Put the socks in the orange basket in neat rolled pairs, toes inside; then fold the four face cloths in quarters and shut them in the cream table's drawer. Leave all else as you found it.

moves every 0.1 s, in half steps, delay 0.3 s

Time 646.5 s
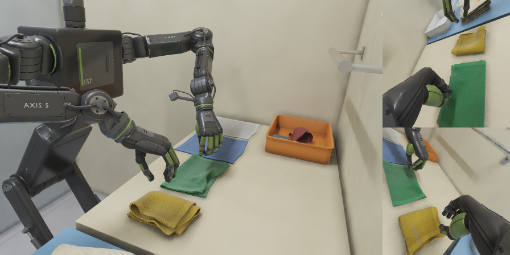C520 R484586398517598504596483521023t515528624i521565625m504566626r488566622l472568610e386533353 L515599457500600504477496597000t513459624i522451625m504450625r488449621l473447609e512513545

L472502471500532500500e504508465
L472502471500532500500
L474502472500530500500
L475502474500528500500
L479504479500524500500i501497501
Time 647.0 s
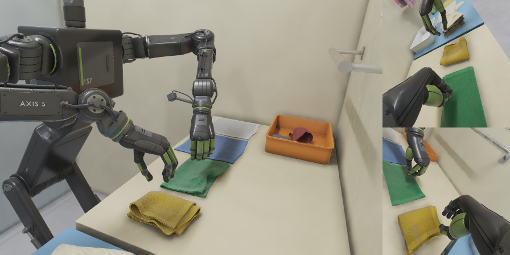C520 R484586397517598504597483520023t515528624i521565625m504566626r488566622l472568610e386533353 L509599450500600505503495600000t513459624i522451625m504450625r488449621l473447609e513515539

L483502481500520500500
L485502485500516500500i501498500
L487500490500512500500
L493500494498508501500
L497500497
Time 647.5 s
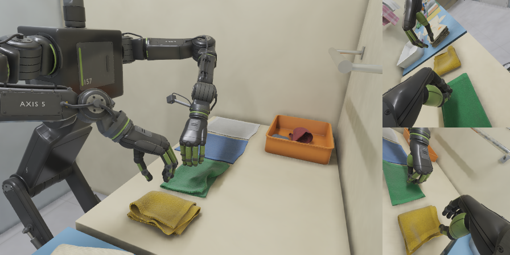C520 R484586397517598504597483520023t515528624i521565625m504566626r488566622l472568610e386533353 L503600442502600505528494596000t513458623i522450626m504450625r488449621l473447609e513521530

L498500501500502500500
hold
hold
hold
hold
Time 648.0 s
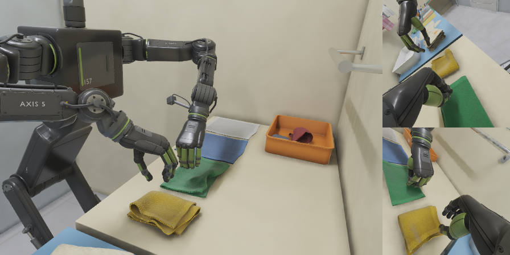C520 R484586398517598504597483520023t515528624i521565625m504566626r488566622l472568610e386533353 L502601440502600505533495594000t513458623i522451625m504450625r488449621l473447609e513523529

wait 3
Lt500498499i501497501
hold
Li500497500
Lt500497499i500499500
L498500495t500500499i501496501m500499500r500498501l499498501
L495506485t500509501i501488502m500491501r500491501l499492501
L495516474t500518501i501481502m499481502r500486500l499486501
L496524467502500499500t500518500i501480501m500487499r500490499l500489500e496514456
L499530468t501511500i499487499m500490499r500490500l501493499e494516452
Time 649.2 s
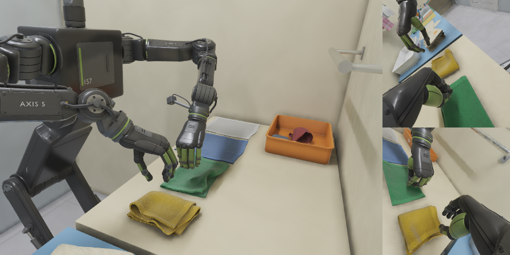C520 R484586398517598504597483520023t515528624i521565625m504566626r488566622l472568610e386533353 L501601439502600505533495594000t513459623i523450626m504449625r488447622l472445609e513523528

L497534473t501504500i499494498m501496499l501494499e494520461
L498538486e495526474
L498540495499500498500t501499500i499500499e496530486
L500534500
L499526503i499501500
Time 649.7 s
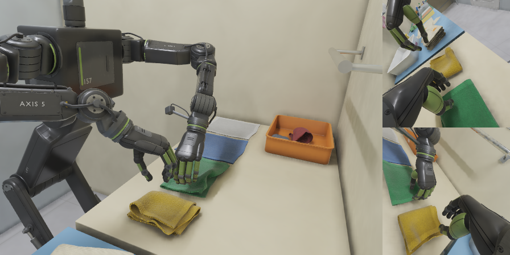C520 R484586397517598504597483520023t515528624i521565625m504566626r488566622l472568610e386533353 L501608432502600507533493594032t514478624i523429626m504431625r488432622l473431609e512527519

L501516502
Lt501499501
hold
hold
Lt500498500i500502500m500501500r500502500l500501500
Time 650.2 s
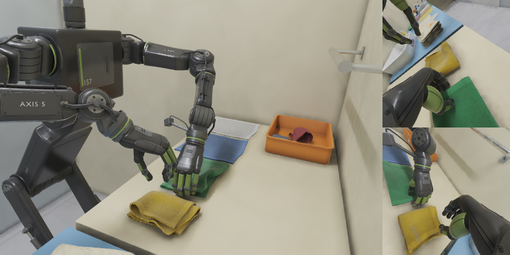C520 R484586398517598504596483520023t515528624i521565625m504566626r488566622l472568610e386533353 L501617430502600506533493594031t515477624i521430625m504431625r488431622l473428609e512533516

L500502509t500494500i500505500m500505500r500506500l500505500
L501502513498500501500i500505500
L501502513496500502500t500494500i500506500m500505500r500506500l500505500
L500502511496500502500t500494500i500506500m500505500r500506500l500505500
L500502511496500502500t500495500i500506500m500505500r500506500l500505500
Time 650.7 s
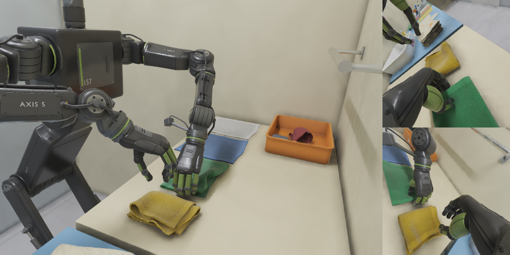C520 R484586397517598504597483520023t515528624i521565625m504566626r488566622l472568610e386533353 L501616431503600506533493594024t515473625i521434626m504435625r488435622l473432609e512533517

L502502510495500502500t500495500i500506500m500505500r500506500l500505500
L502502510495500502500t500494500i500506500m500505500r500506500l500505500
L500502511495500502500t500494500i500507500m500506500r500506500l500505500
L500502509495500502500t500493499i500507499m500506499r500506499l500505500
Lt500493499i500508498m500506499r500506499l500505500
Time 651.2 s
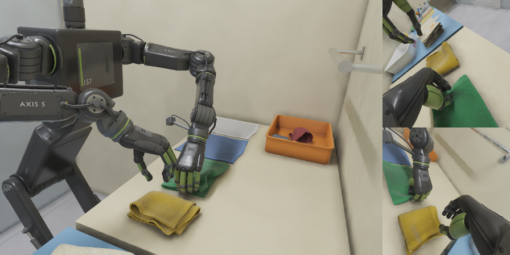C520 R484586398517598504597483520023t515528624i521565625m504566626r488566622l472568610e386533353 L502616433501600503533497594010t515467625i521443626m504441626r487445622l472440609e512534521

L498504505t500497499i500507498m500506499r500505500l500505500
Li499505499m500506500l500505500
Li499502499m500506499l500505500
Lt500493498i499504499m500501499
Lt500486496i499507497m500502498
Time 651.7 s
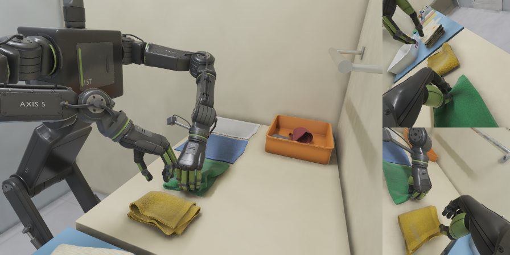C520 R484586397517598504597483520023t515528624i521565625m504566626r488566622l472568610e386533353 L502616433500600500533500594002t516465625i522448626m504448626r487452622l472447609e512535523

Lt501480493i499511496m501504497
R499498503 Lt502478492i499512495m501505497
hold
hold
L498500505496502502500t501480493
L500494509491502504500
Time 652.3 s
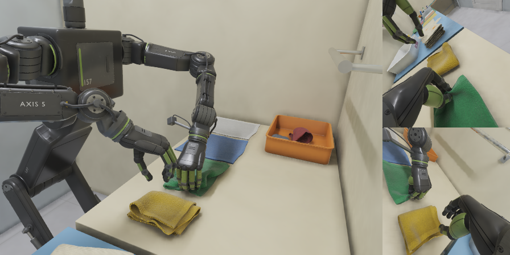C520 R484586398517598504597483520023t515528624i521565625m504566626r488566622l472568610e386533353 L502616434500600500533499594000t516463625i522448626m505449625r487453622l472452609e512535523

L501488513485500507500
L503482516481500506500
L506476517477500508500
L506474519475500509500
L507474521477500508500
L510474522479502507500
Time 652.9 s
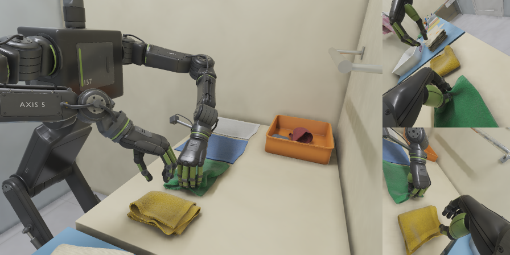C520 R484586397517598504597483520023t515528624i521565625m504566626r488566622l472568610e386533353 L503613435496599489533512594000t516463625i522447626m505449625r487453622l472452609e512540533

L510474522481502506500
L509476525482502508500
L510476526481502506500e483524540
L510478526483502506500
L508482518487500506500
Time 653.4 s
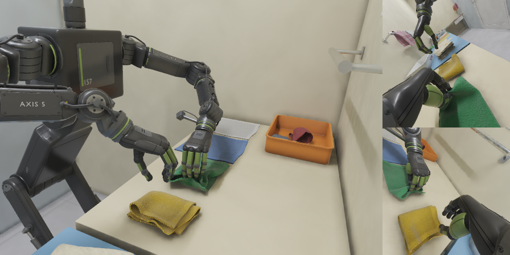C520 R484586397517598504597483520023t515528624i521565625m504566626r488566622l472568610e386533353 L505607440489595470533532589000t516462625i522447626m505449625r487453622l472452609e509549547

L504490514491500504500
hold
hold
hold
hold
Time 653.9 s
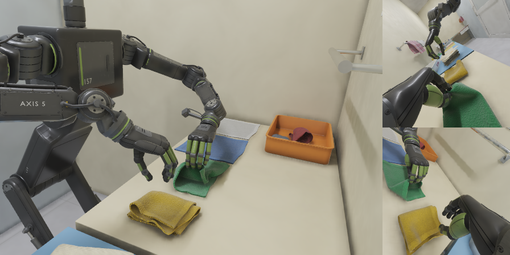C520 R484586398517599504597483520023t515528624i521565625m504566626r488566622l472568610e386533353 L507603444485590459531543585000t516462625i522447626m505449625r487453622l472452609e506553553

L497500499504500498500
L496502495507500497500
L492504486514500496500
L487510482519498494500
L487512480523498492500
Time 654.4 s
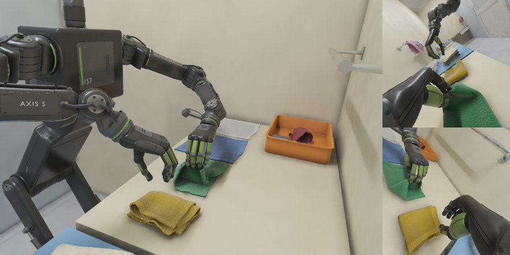C520 R484586398517598504597483520023t515528624i521565625m504566626r488566622l472568610e386533353 L507603444486591461532541585000t516462625i522447626m505449625r487453622l472452609e506552552

L488512479525498491500
L489512481525500491500e520450441
L489514481524500489500
L490514483524498489500
L491516484525498491500
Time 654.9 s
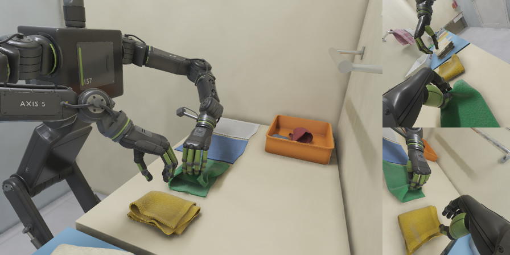C520 R484586398517599504597483520023t515528624i521565625m504566626r488566622l472568610e386533353 L505606439492597478533523592000t516462625i522447626m505449625r487453622l472452609e511544543

L491516484526500490500
L491516484524500489500
L492516486524500489500
L493516490523500492500
L495510494517500494500
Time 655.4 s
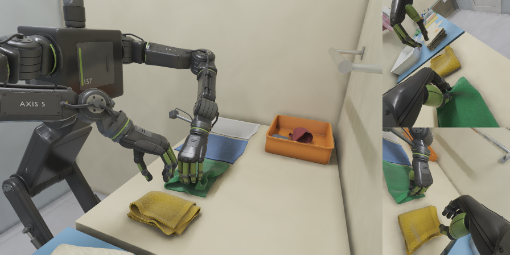C520 R484586397517598504597483520023t515528624i521565625m504566626r488566622l472568610e386533353 L503611435500600501533499594000t516462625i522447626m505449625r487453622l472452609e513533527

L496506495509500496500
hold
hold
L499498503500500500500
Le499496492
